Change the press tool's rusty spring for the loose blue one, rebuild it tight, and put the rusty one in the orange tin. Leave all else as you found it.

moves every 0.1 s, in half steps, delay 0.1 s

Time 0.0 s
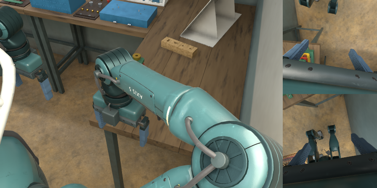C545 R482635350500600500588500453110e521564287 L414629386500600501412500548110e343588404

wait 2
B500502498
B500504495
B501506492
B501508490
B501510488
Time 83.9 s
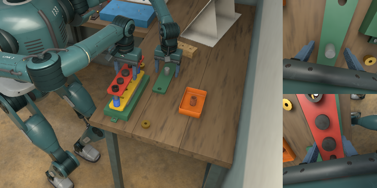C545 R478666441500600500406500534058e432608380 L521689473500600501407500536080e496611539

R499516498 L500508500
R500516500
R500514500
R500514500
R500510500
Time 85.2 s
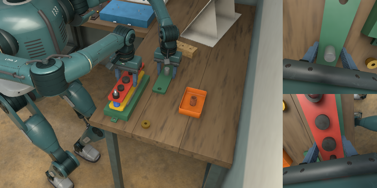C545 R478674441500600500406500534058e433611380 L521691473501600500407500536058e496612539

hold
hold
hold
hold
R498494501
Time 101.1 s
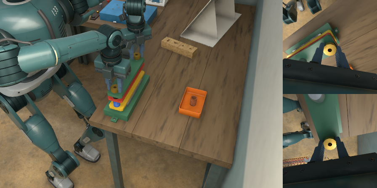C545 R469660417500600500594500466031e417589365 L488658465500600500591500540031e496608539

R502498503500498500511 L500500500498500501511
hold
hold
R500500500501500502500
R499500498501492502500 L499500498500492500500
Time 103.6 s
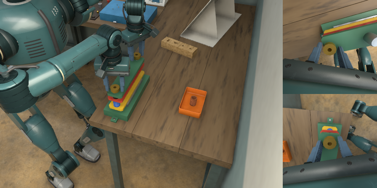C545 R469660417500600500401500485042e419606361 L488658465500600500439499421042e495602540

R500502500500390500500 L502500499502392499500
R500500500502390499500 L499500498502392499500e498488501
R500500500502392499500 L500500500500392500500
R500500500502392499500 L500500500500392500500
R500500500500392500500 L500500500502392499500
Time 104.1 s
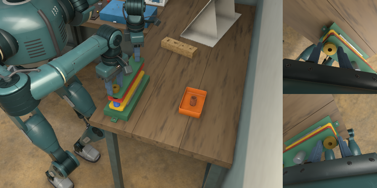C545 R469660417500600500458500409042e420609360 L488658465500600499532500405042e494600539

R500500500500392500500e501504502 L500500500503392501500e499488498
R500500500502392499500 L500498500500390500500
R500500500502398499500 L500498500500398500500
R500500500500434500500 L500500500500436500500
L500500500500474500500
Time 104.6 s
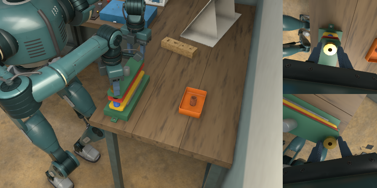C545 R469660417500600500541500409042e420610360 L488658465500600500593500462042e494599539

R500500500500496500500
R500500500500500500480 L500500500500500500480
hold
hold
hold
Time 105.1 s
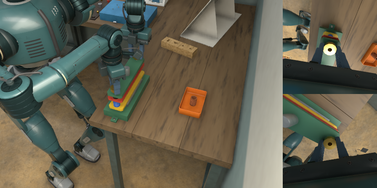C545 R470660417500600500543500410031e420610361 L488658465500600500593500465031e494599539

hold
hold
R498500501500544500500 L500502500500544500500
R498500501500588500500 L500502500500588500500e501502502
R498500501498608501500 L500502500500608500500
R498500501498610501500 L500502500500610500500
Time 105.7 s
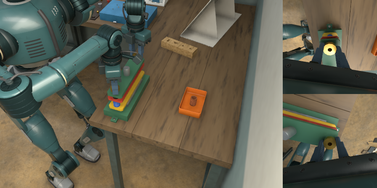C545 R470660417500600500495500400031e420609360 L488658465500600500565500424031e494599539

R498500501498610501500 L500502500498608501500
R498500501498610501500 L500502500498608501500e501506502
R498500501498610501500 L500502500498608501500
R499500503499610503500 L500502500498610501500
R499500503498608504500e500482504 L500502500498610501500
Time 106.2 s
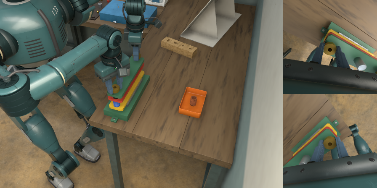C545 R470660417501600501414501449031e419607360 L488658465500600500473500404031e495601539

R499500503498610504500 L500502500498608501500
R499500503499610503500 L500502500498608501500e500504500
R499500503499610503500 L500502500498608501500
R499500503499610503500 L500502500499610503500
R499500503499610503500 L500502500499610503500
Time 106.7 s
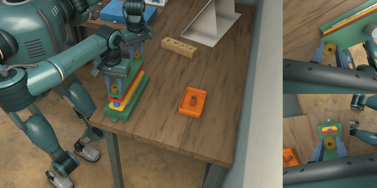C545 R469660417501600500410501543031e419604361 L488658465501600500405501469031e495603539

R499500503499610503500 L500502500499608503500e501504502
R499500503499610503500 L500502500499608503500
R501500502499610503500 L498502501499608503500
R501500502499610503500 L498502501499608503500
R501500502501610502500 L497502499499610503500e501506502
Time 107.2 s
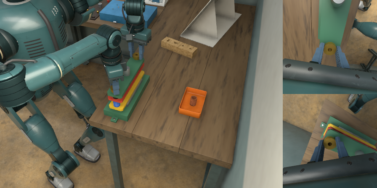C545 R469660417500600500485500599031e418600361 L488658465501600500421501561031e495605539

R501500502501610502500 L497502499499610503500
R501500502501610502500 L497502499499608503500
R501500502501610502500 L498502501500608504500e500502500
R501500502499610503500 L498502501500610504500
R501500502499608503500 L498502501499610503500
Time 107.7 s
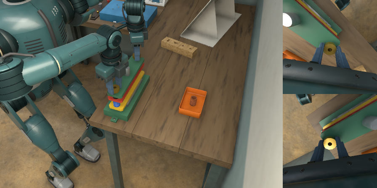C545 R469660417500600500575500567031e418596362 L488658465501600500508500600031e495606539

R501500502499608503500 L498502501499608503500
R501500502499608503500 L497502499499608503500
R501500502499610503500 L497502499499608503500e501500497
R501500502499602503500 L498502501499602503500
R501498502499564503500 L498502501499566503500
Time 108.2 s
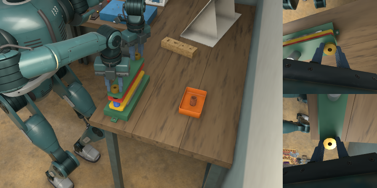C545 R469660417501600500597500477031e417591364 L488658465501600500586500551031e496607539

R501498502499526503500 L498502501501526502500
hold
hold
R501498502501498502511 L498502501501500502511
hold
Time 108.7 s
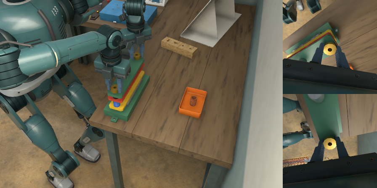C545 R469660417500600500594500466031e417591364 L488658465501600500592499540031e496608539

hold
hold
R500502500500492500500 L500498500500492500500
R498502501500456500500 L500498500500456500500
R498500501500416500500e501512495 L500500500500416500500
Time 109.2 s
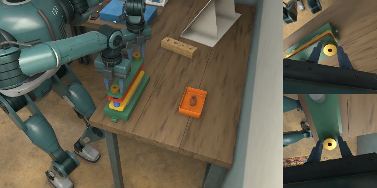C545 R469660418500600500598500478042e417591364 L488658465500600500586500551042e496608539

R499500498502396499500 L502500499500396500500
R501500497502392499500 L502500499500392500500
R500500500502392499500 L500500500502390499500e498490501
R500500500501392497500 L500500500502392499500
R500500500501392497500e502514496 L500500500500392500500
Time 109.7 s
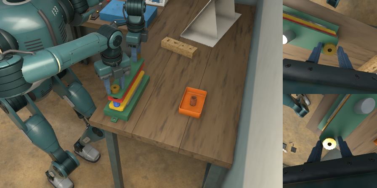C545 R469660418500600501574500567042e418597362 L488659465500600500507500600042e496606539

R500500500499392498500 L500500500500392500500
R500500500500392500500 L500500500500392500500
R500502500500392500500 L500500500502392499500e499490498
R501500497502392499500 L500500500502390499500
R500500500502390499500 L500500500500390500500
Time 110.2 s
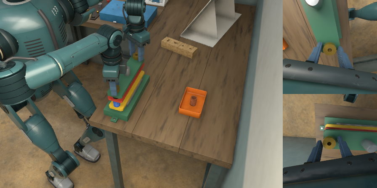C545 R469660417500600500485500599042e419601361 L488658465500600500421500561042e495605539

R500500500502390499500 L500500500500392500500
R500502500502392499500e502508499 L500500500500392500500e496490498
R500500500502392499500 L500500500502392499500
R500500500502392499500 L500500500502392499500
R500500500500392500500 L500500500501392502500
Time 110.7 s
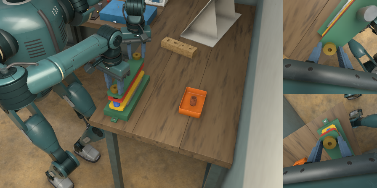C545 R469660417500600501409499542042e419604361 L488659465500600500405500468042e495603539

R500502500499392498500 L500500500500392500500e498494501
R500500500502392499500 L500500500500392500500
R500500500502392499500 L500500500502392499500e497486499
R500500500502390499500 L500500500502390499500
R498500501502390499500 L500498500502390499500
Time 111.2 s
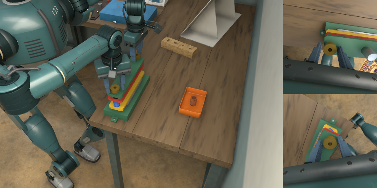C545 R470660417500600500414500448042e419608360 L488659465500600500474500403042e494601539

R500500500500392500500e499502498 L500500500500392500500
R500500500500392500500 L500500500500392500500
R500500500502392499500 L500500500500392500500
R500502500502392499500 L500500500503392501500e498488501
R500500500502392499500 L500500500503392501500
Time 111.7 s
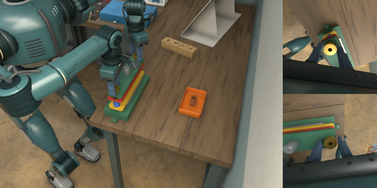C545 R469660417500600501495501400042e420610360 L488659465500600500566500425042e494600539

R500498500500398500500 L500498500502398499500
R500500500500434500500 L500500500500434500500
R500500500 L500500500
R500500500500496500500 L500500500500496500500
R500500500500500500480 L500500500500500500480
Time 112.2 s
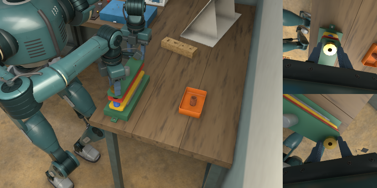C545 R469660417499600500543500410042e420611360 L488658465500600500593500465042e494599539

hold
hold
hold
hold
hold
R498500501500544500500 L500500500500544500500
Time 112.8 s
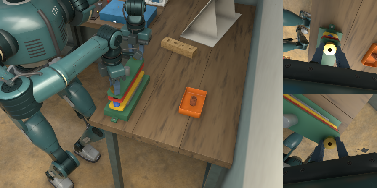C545 R470660417500600500543500410031e420611360 L488658465500600500593500464031e494599539

R498500501500588500500 L500500500500588500500e501502502
R498500501498608501500 L500500500498608501500
R498500501498608501500 L500500500498608501500
R498500501498610501500 L500500500498608501500
R498500501498610501500e499484503 L498502501498608501500e501504502
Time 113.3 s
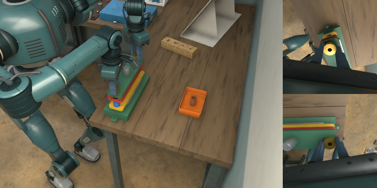C545 R470660417500600501467501406031e419609360 L488658465500600500540500408031e494601539

R498500501498610501500 L498502501498608501500
R499500503499610503500 L498502501498608501500
R499500503498610504500 L498502501498610501500
R499500503498610504500 L498502501498610501500e500506500
R499500503499610503500 L498502501499608503500
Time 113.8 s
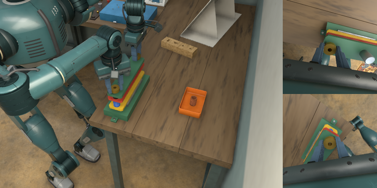C545 R469660417500600500403500476031e419606360 L488658465501600500446501416031e495602539

R499500503499610503500 L498502501499608503500
R499500503499610503500 L498502501498608504500
R499500503499610503500 L498502501498610504500e499504503
R499500503499610503500 L498502501499610503500
R499500503499610503500 L498502501499608503500
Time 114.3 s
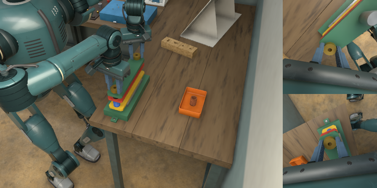C545 R469660417501600500426501567031e419603361 L488659465501600500400501498031e495603539

R501500502499610503500 L498500501499608503500
R501500502501610502500 L498500501499608503500e500504500
R501500502501610502500e499480505 L498500501499610503500
R501500502501610502500 L498500501499610503500
R501500502501608502500 L498500501499608503500
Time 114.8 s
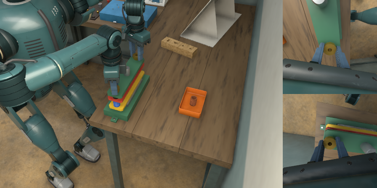C545 R469661417500600500515500599031e418599362 L488659465501600500443501582031e495605539

R501500502499610503500 L498500501499608503500
R501500502499610503500 L498500501499608503500e500504500
R501500502499610503500 L498500501499608503500
R501500502498608501500 L498500501499610503500
R501500502498608501500 L498500501499610503500
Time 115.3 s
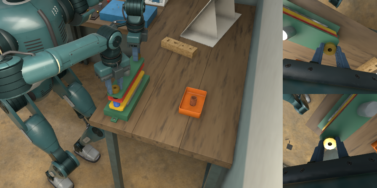C545 R469661417500600500591500542031e417595363 L488659465501600500536500593031e496607539

R501500502499610503500 L498500501501608502500e501502495
R501500502499602503500 L498500501501600502500
R501498502499566503500 L498500501501566502500
hold
hold
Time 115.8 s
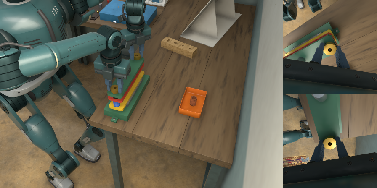C545 R469661417500600500594500467031e417591364 L488659465501600500591499541031e496608539

hold
R501498502501500502511 L498500501501500502511
hold
hold
hold
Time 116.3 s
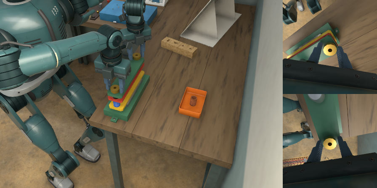C545 R469661417500600500594500466042e417591364 L488659465500600500592500540042e496608539

R500502500500476500500 L502500499500474500500
R498502501500434500500 L502500499500434500500
R500500500502404499500 L500500500500404500500e498494501
R499500498502394499500 L500500500500392500500
R499500498501392497500 L500500500502392499500
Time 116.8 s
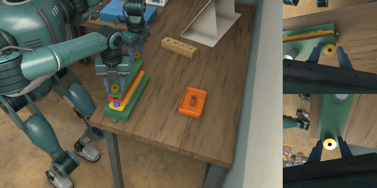C545 R469661417499600501597500525042e418595363 L488659465500600500553500585042e496607539

R500500500499392498500 L500500500502392499500e499490498
R500500500500392500500e503512498 L500500500500392500500
R500500500502390499500 L500500500500390500500
R500500500502390499500 L500500500500390500500
R500502500502392499500 L500500500500392500500
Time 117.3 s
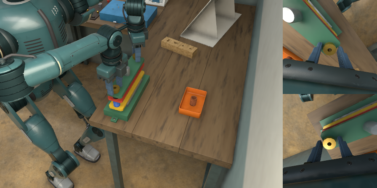C545 R469661417500600500533500594042e418599362 L488659465500600500459500591042e495606539

R500500500502392499500 L500500500500392500500e497492499
R500500500501392497500 L500500500502392499500
R500500500501392497500e502508499 L500500500502392499500
R500500500500392500500 L500500500500392500500
R500500500500392500500 L500500500500392500500
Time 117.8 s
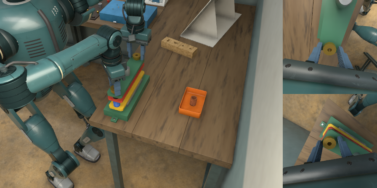C545 R469661417500600500440500580042e419603361 L488659465500600500401500517042e495604539

R500500500502390499500 L500500500500390500500e497492499
R500500500502390499500 L500500500500390500500
R500502500502392499500 L500500500500392500500
R500500500502392499500 L500500500503392501500e500492500
R499500498500392500500e499502498 L500500500503392501500
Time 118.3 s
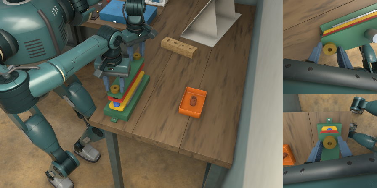C545 R469661417500600501400500495042e419607360 L488659465500600500432500427042e495603539

R500500500500392500500 L500500500502392499500
R501500502502392499500 L500500500500392500500
R500502500502390499500 L500500500500392500500e497490499
R499500498502390499500 L500500500502390499500
R500500500502392499500 L500500500502392499500
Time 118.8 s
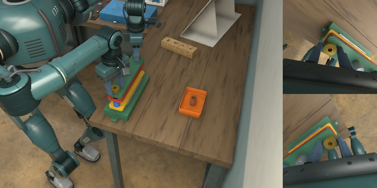C545 R469661417500600500449500414042e420609360 L488659465500600500523500403042e494600539

R500500500502392499500 L500500500500392500500
R500500500499392498500 L500498500500392500500e496490498
R500500500499392498500 L500498500502390499500
R500500500500414500500e501500502 L500498500502414499500
R500500500501456502500 L500500500501456502500
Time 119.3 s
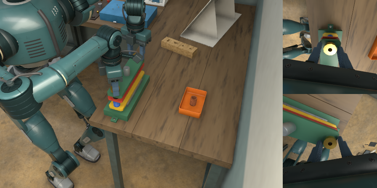C545 R469661417500600500538500407042e420611360 L488659465500600500591500460042e494599539

R500498500500488500500
hold
R500500500500502500480 L500500500500502500480
hold
R500502500500500500500 L500502500
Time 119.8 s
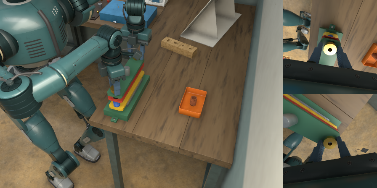C545 R469660417500600500542500409031e420610360 L488659465500600500593500464031e494599539

hold
hold
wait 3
R501502502500544500500 L500502500500544500500
R501502502500588500500 L500502500500586500500e502504503
R501502502500608500500 L500502500498608501500
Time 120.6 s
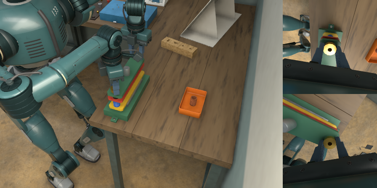C545 R469660417500600500514500401031e420610360 L488659465500600500579500439031e494599539

R500502500498608501500 L500502500498610501500
R500502500498610501500 L498502501498608501500e501506502
R500502500498610501500 L498502501498608501500
R500502500498610501500 L498502501498610501500
R501502502499608503500 L500502500498610501500
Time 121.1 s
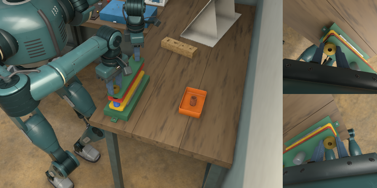C545 R469661417501600501426501433031e419608360 L488659465501600501492501400031e495601539

R500502500499608503500 L500502500497608502500e499506503
R501502502498608504500 L498502501498608504500
R499502503498610504500 L498502501499608503500
R499502503499610503500 L498502501498608501500
R499502503499608503500 L498502501498608501500e499504503
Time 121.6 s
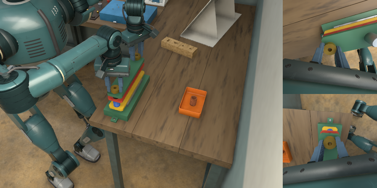C545 R469661417501600500403500525031e419605360 L488659465501600500413501451031e495603539

R501502502499608503500 L498502501499610503500
R501500502499608503500 L498502501499610503500
R501500502499608503500 L498502501499608503500
R499500503499608503500 L498502501499608503500e499502503
R499500503499610503500 L498502501499610503500
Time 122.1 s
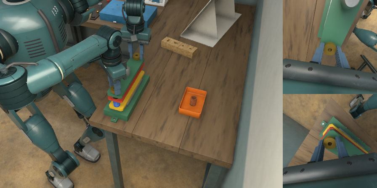C545 R469661417500600500466500594031e419602361 L488659465501600500411501545031e495604539

R499500503499610503500 L498502501499610503500
R499500503499608503500 L498502501500608504500
R501500502498608501500e500480507 L498502501500608504500
R501500502498608501500 L498502501499608503500
R501500502499608503500 L498502501499608503500e500502500
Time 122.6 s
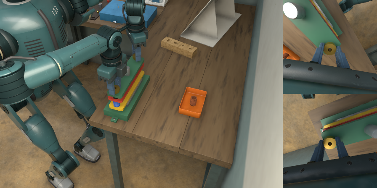C545 R469661417500600500560500580031e418598362 L488659465501600500488500599031e496607539

R499500503499608503500 L498502501501610502500
R499500503499610503500 L498502501501610502500
R501500502499610503500 L498502501499608503500
R501500502499608503500 L498502501499608503500e501504497
R501500502499602503500 L498502501499602503500
